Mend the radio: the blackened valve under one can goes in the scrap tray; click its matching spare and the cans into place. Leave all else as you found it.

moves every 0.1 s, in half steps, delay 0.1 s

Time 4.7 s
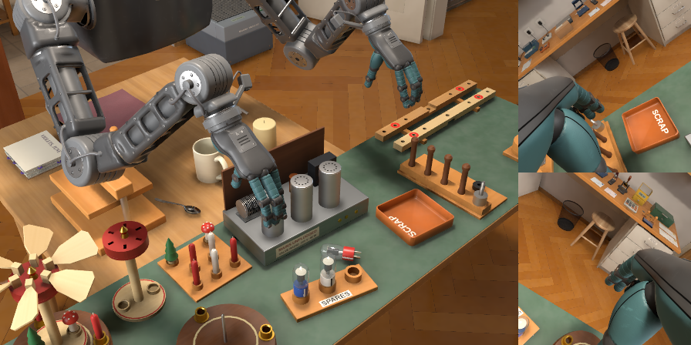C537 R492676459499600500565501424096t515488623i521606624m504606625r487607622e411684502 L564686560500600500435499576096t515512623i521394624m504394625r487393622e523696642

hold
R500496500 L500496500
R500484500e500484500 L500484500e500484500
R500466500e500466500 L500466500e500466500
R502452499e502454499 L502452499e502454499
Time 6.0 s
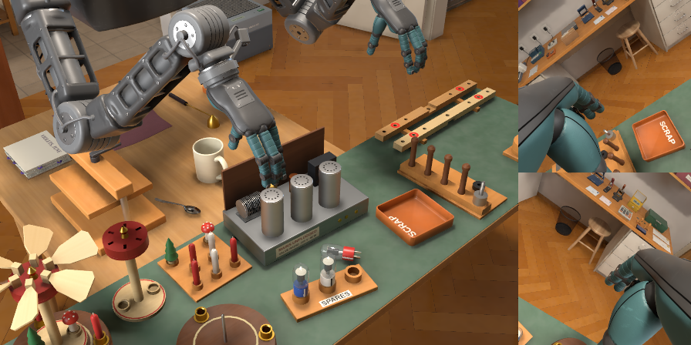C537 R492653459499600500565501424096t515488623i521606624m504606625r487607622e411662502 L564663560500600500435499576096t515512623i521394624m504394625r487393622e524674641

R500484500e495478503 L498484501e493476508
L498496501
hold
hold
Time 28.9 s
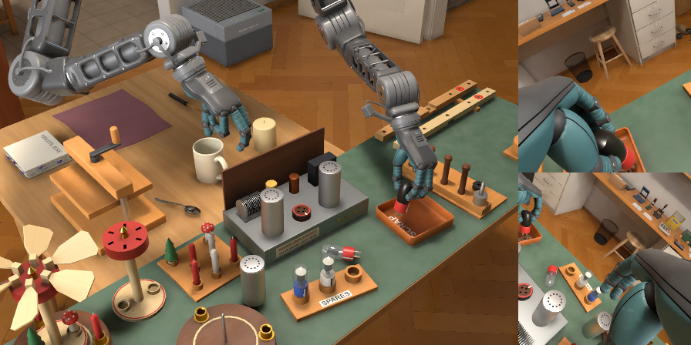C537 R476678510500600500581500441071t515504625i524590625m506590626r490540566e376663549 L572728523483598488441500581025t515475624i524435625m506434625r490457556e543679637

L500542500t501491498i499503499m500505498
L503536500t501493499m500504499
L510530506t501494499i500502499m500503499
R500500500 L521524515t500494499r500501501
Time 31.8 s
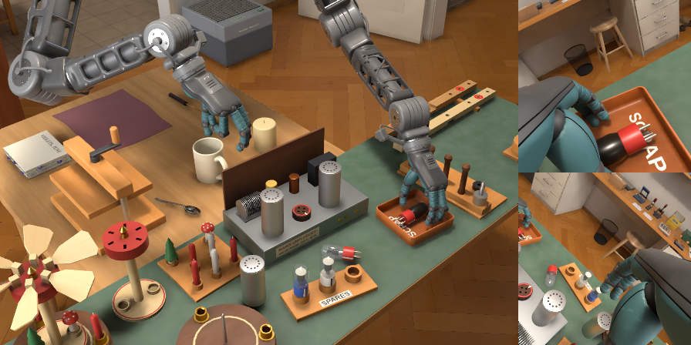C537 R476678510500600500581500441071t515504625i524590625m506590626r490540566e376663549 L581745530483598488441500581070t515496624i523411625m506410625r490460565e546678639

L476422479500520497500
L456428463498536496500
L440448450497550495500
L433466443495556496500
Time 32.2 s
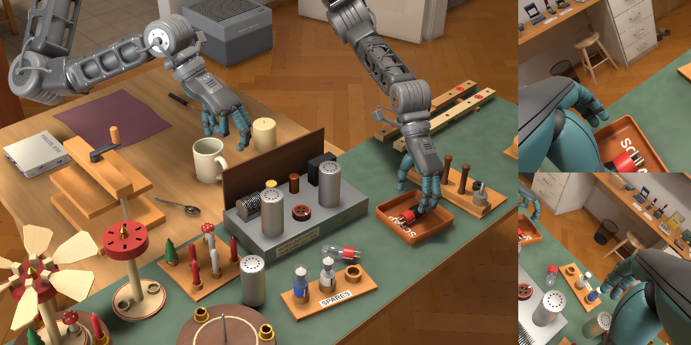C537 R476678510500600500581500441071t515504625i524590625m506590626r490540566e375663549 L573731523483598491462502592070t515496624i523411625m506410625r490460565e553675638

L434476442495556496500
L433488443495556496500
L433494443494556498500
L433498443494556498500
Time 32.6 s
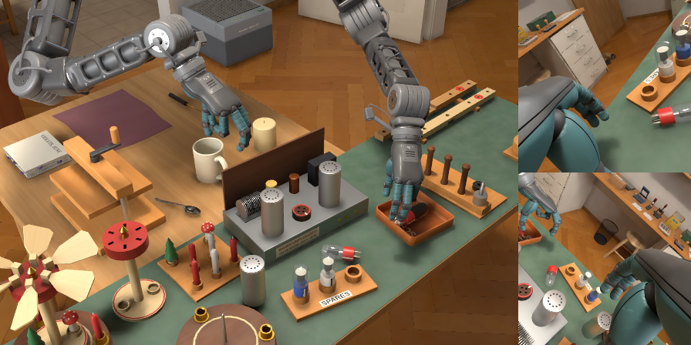C537 R476678510500600500581500441071t515504625i524590625m506590626r490540566e376663549 L559728512483598495501506600070t515496624i523411625m506410625r490460565e559672626

L433498443494556498500
L431500445493556499500
L437502447493552499500
L453512460496540499500
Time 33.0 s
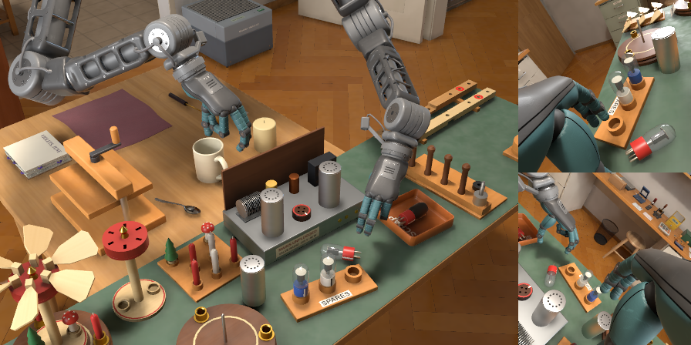C537 R476678510500600500581500441071t515504625i524590625m506590626r490540566e376663549 L547728502482598497535509593070t515496624i523411625m506410625r490460565e558669614

L469520474496526499500
L485518490
L496508499500504500500
L500500500
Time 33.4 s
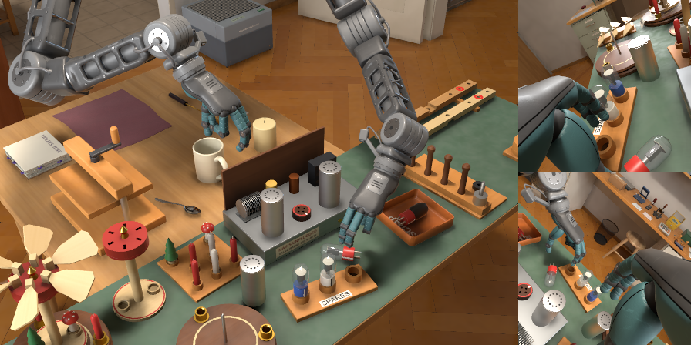C537 R476678510500600500581500441071t515504625i524590625m506590626r490540566e376663549 L542731497482598498550511586070t515496624i523411625m506410625r490460565e555668604

hold
L499504502t500494500i500506500m500506500
L494526510493498502500t500488500i500512500m500512500
L486550520488496505500t500489500i500512500m500512500
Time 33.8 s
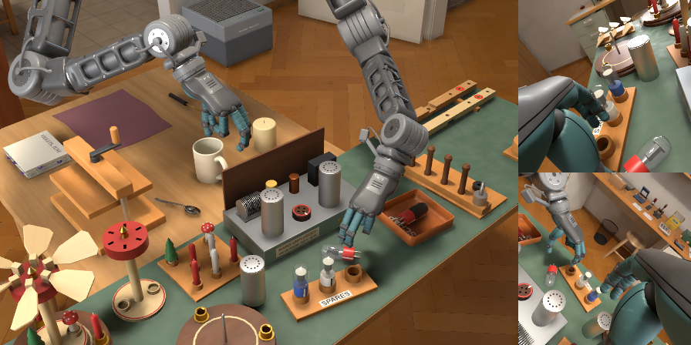C537 R476678510500600500581499441071t515504625i524590625m506590626r490540566e375663549 L542733497482598496550512586059t515490625i523416625m506416625r490460565e554669604

L482568521486496507500t500489500i500512500m500512500
L481570513489498507500t500490500i500512500m500512500
L486556501t500491500i500512500m500512500
L490538499t500490500i500506500m500505500
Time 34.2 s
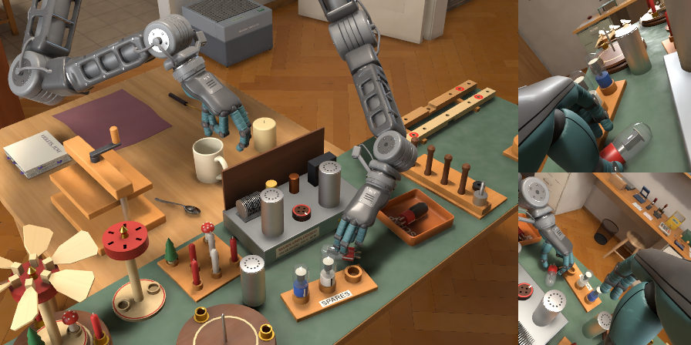C537 R476678510500600500581500441071t515504625i524590625m506590626r490540566e376663549 L538746500478597489548520586030t515477625i523432626m506432625r490460565e548672606

L496520499t500496500m500504500
L499512502500500500500t500498499i500503499m500502499
Lt501493498i499508498m500505498r500500498
L497504503500500500500t501486496i499512497m500507497r500500497
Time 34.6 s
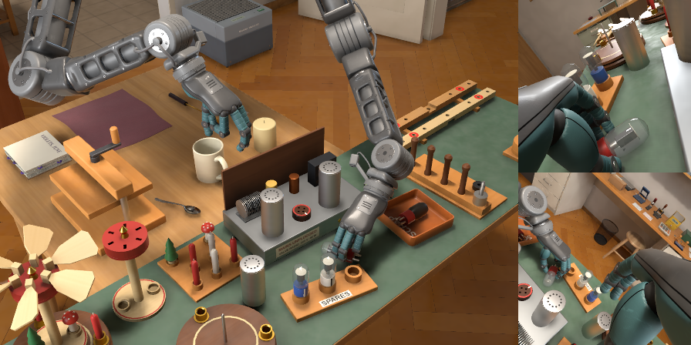C537 R476678510500600500581500441071t515504625i524590625m506590626r490540566e376663549 L537748500478597488547521586027t515475625i524432626m506435625r490460565e547672605

L499496504t501484496
L499482504t501483496i499512497m500507498r500500497
L500454503r500500497
L503428500t503483496m499507498
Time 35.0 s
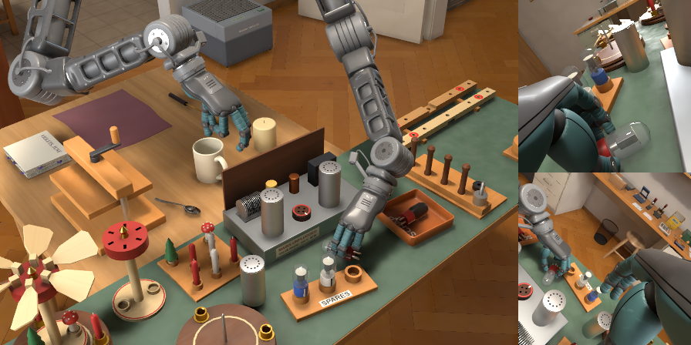C537 R476678510500600500581500441071t515504625i524590625m506590626r490540566e375663549 L537746500478597489547521586025t514475624i524435625m507436625r490459562e547673606

L504424501t504483495i498510497r500499497
L502438501
L499466502500500500500
L500486500r500499498
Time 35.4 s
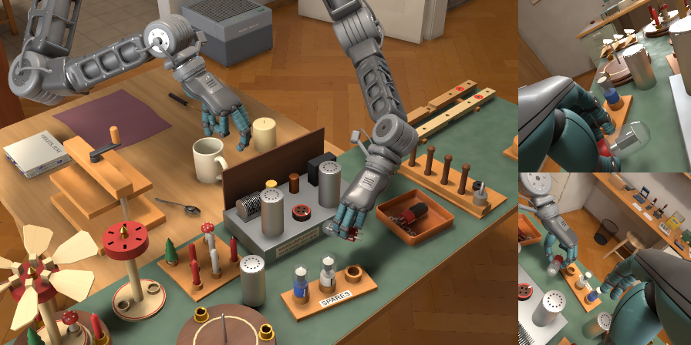C537 R476678510500600500581500441071t515504625i524590625m506590626r490540566e375663549 L537732500478597488547521586025t514475624i524435625m506437625r490458558e553672611

hold
hold
Rt500502500i500498500m500498500 L499484502505496510500
Rt501507500i500496500m500496499r500500499 L496464505512492520500
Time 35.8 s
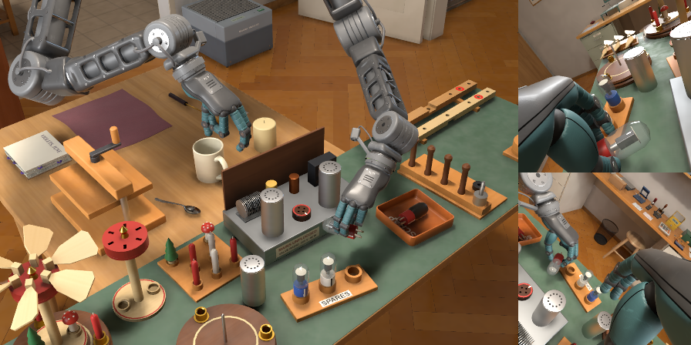C537 R476678510500600500581500441070t515504625i523589625m506589626r490540566e376663549 L537731501476596489546521586025t514475624i524435625m506437625r490458557e553672611

Rt500502500i500498500m500498500r500500501 L496440507517488533500
Rt500511500i500494500m500494499r500500499 L495426512522484542500
Rt500498500i500501500m500501500r500500501 L496426515524480549500
R504498501 L494434516523480551500
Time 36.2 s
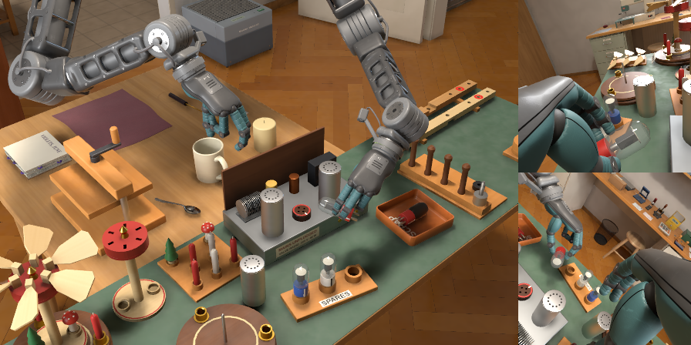C537 R476678510500600500581500441058t515512625i523584625m506584625r490540566e376663549 L535718502455589497533519593025t514475624i524435625m506437625r490458557e555671612

R521492502500506500500i500503500 L491444516519482552500
R547482503500516500500 L491452516516482553500
R581472506500526500500 L493460518515482554500
R607468507500534500500 L493470518512482554500
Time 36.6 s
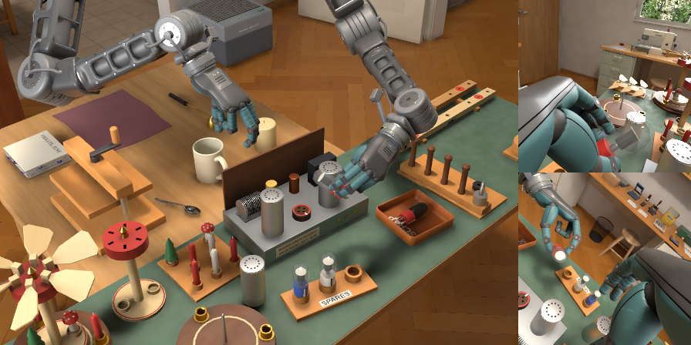C537 R485675511500600500574500433066t515506625i523587626m506587625r490540566e386664547 L532705506422563499510514598025t514475624i524435625m506437625r490458557e553673617

R624472508501538498500e631474469 L493480518508480556500t504483496m500506498r500499499
R626480509501540498500e628460472 L490488518505480556500
R617492507500538500500e624464490 L487494518503480555500
R607504509500534500500e612466500 L487500518500482555500
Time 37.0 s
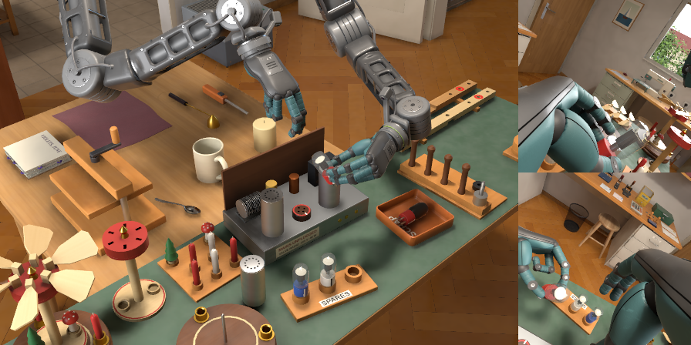C537 R507671512500600500556500417066t515506625i523587626m506587625r490540566e407660543 L530700509406532489493511599025t515475624i524435625m506437625r490457556e548677621

R587510508500526500500e582462496 L488504521498482556500
R561508505498520499500e555462491 L485506518496482551500e448518521
R531504500e528476495 L487506512496484541500e468510520
L491504508497490529500e486504514
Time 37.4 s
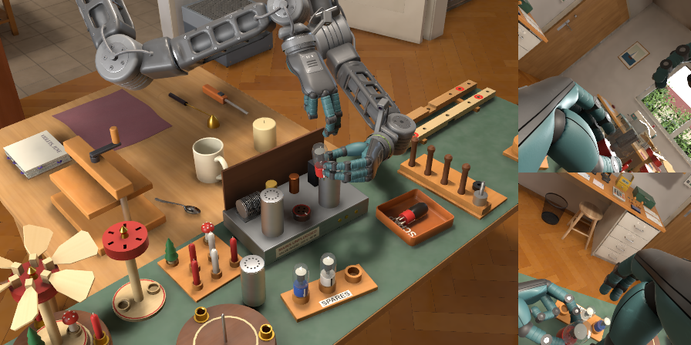C537 R524672513500600500540500408066t515506625i523587626m506587625r490540566e427651542 L526700512403493475475506597025t515475624i524435625m506437625r490457556e535682627

L496500505497494516500e494502508
R498502499500500500500
R500500500
hold
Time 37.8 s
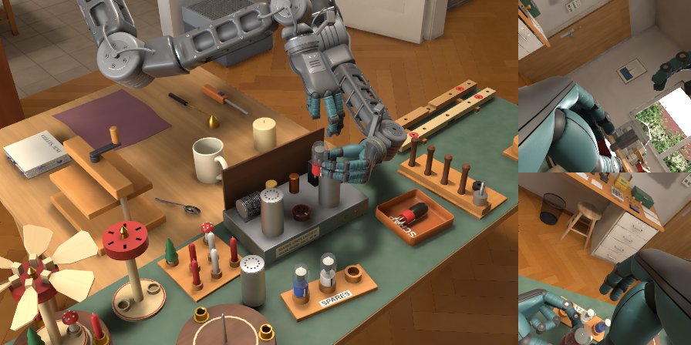C537 R524672513500600500540500408066t515506625i523587626m506587625r490540566e427651542 L526700513405485472471505596025t515475624i524435625m506437625r490457556e534682628

hold
hold
R497526497t500510500i500489500m500488500e486494488
R495550496502500501500t500511500e477486478 L500500500
R491568495t500510500i500489500m500488500e477490481
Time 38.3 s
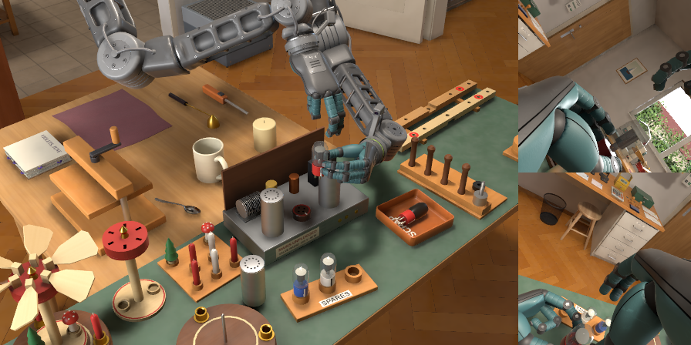C537 R524676513500600500540500408055t515511625i524581626m506581625r490540566e425650539 L526700513405486473472505596025t515475624i524435625m506437625r490457556e534682628

R494568498502500501500t500510500i500488500m500488500e484504494
R497556500t500510500i500487500m500488500
R500538500t500510500i500494500m500495500
R500520500t500505500i500496500m500496500
